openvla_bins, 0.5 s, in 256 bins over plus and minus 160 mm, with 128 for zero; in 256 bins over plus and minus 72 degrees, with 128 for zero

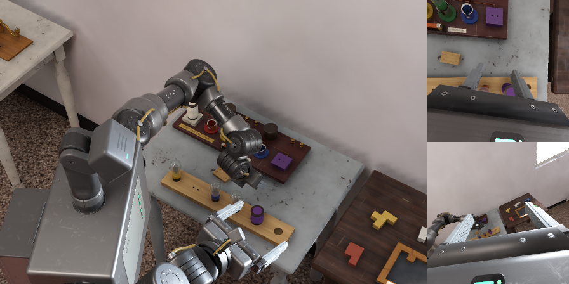R 89 167 1271, 66 -32 68, 69 62 -38, 110. L 132 120 2069, 36 28 89, 72 52 -46, 59. Base. Camera 1798, -1 -65 -76

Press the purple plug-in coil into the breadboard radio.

128 128 128 128 128 128 255 129 146 114 128 133 134 136 128 128 128
